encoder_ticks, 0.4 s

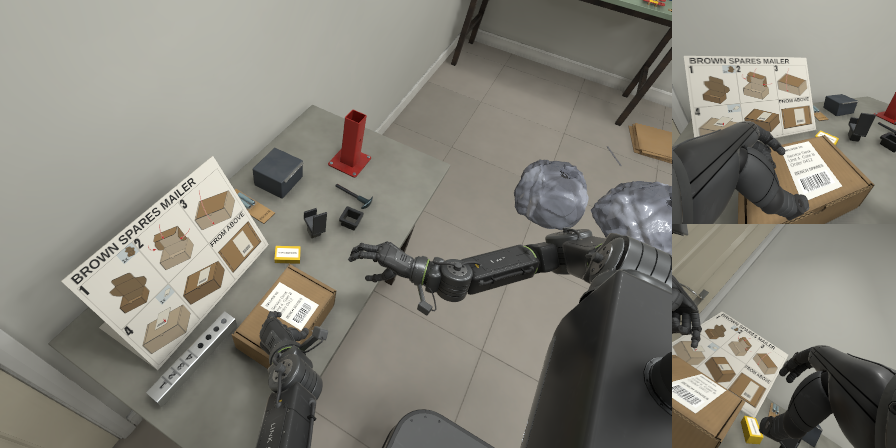R joints 0 48 -37 127 -40 -42 86, 484 -162 190, 69 21 -69, 71 0 71, 53, tips 13 6 104, 20 72 105, 5 72 105, -9 34 55, -18 33 50. L joints 72 40 -101 100 24 -28 115, 549 23 156, 1 -67 -75, -100 -1 -1, 37, tips 12 -5 104, 13 -73 105, 5 -36 63, -8 -34 56, -18 -33 50. Torso joints 761. Base. Camera 328 319 975, 27 -56 -79, -85 -52 7
2051,2589,1623,3492,1595,1569,3029,53,13,6,104,20,72,105,5,72,105,-9,34,55,-18,33,50,2863,2499,896,3190,2316,1734,3354,37,12,-5,104,13,-73,105,5,-36,63,-8,-34,56,-18,-33,50,761,0,0,2048

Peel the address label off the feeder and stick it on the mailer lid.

2000,2671,1681,3544,1615,1574,3069,54,13,6,104,20,73,105,5,72,105,-9,34,55,-18,33,50,2934,2637,858,3301,2396,1767,3293,35,13,-6,104,12,-73,106,5,-36,62,-8,-34,56,-18,-33,50,762,0,0,2048
